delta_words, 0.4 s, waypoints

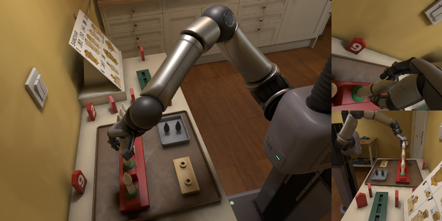R -151 485 364, 0 100 0, -87 0 50, 29, tips 13 19 105, 20 60 105, 5 60 105, -8 34 52. Base. Camera 666, -4 68 73, 100 6 0

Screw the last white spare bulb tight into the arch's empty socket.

R right 2 up 1 away 1 ccw 59 open 1t500500500i500500500m500500500r500500504 B500500500
